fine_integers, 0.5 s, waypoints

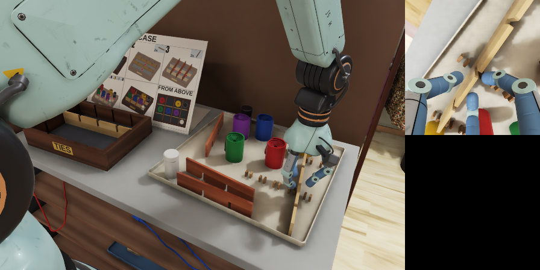R 505 -188 43, 0 0 -100, -13 99 0, 30, tips 0 -23 147, 20 12 146, -20 12 146. Base. Camera -65 -249 488, 75 40 -53, 48 -88 1
50505,-18825,4344,1995,-31312,65,2991,0,-2318,14682,1963,1192,14631,-1957,1152,14645,0,0,0

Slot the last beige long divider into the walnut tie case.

50524,-18832,4325,1892,-31315,61,1931,0,-1718,14682,1538,960,14632,-1520,833,14647,-4,25,0
